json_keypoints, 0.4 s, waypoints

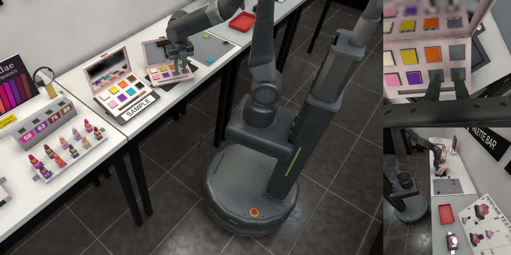R 447 22 899, 0 0 -100, -69 -72 0, 24. Camera -49 921 1708, 28 -58 -77, -89 -45 1
{"arm": {"points": [447.3, 21.6, 1019.2, 462.4, 38.2, 899.2, 431.6, 6.1, 899.2]}}

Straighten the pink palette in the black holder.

{"arm": {"points": [446.9, 21.6, 1007.6, 462.1, 38.2, 887.7, 431.3, 6.1, 887.6]}}
